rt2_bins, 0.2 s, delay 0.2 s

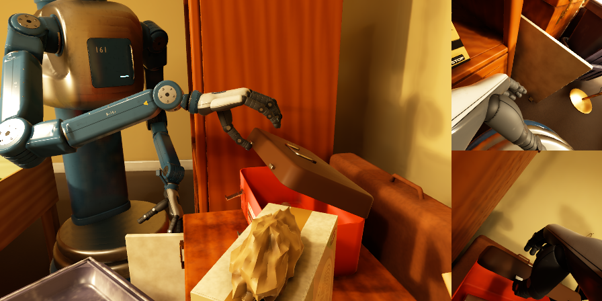R 842 93 852, 46 43 -77, 56 54 63, 82, tips 22 14 176, 30 117 178, 6 117 178, -18 118 173, -39 121 155. L 316 26 354, -18 -73 -66, -89 -16 42, 136, tips 22 15 175, 30 -149 177, 6 -149 178, -18 -150 173, -40 -147 146. Camera 1435 -629 1071, -69 67 -28, 70 71 -3

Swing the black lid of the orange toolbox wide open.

0 142 146 144 108 148 127 134 128 128 128 128 128 128 128 128 128 128 128 128 128 128 128 128 128 128 128 128 128 0 128 128 128 128 128 128 128 128 128 128 128 128 128 128 128
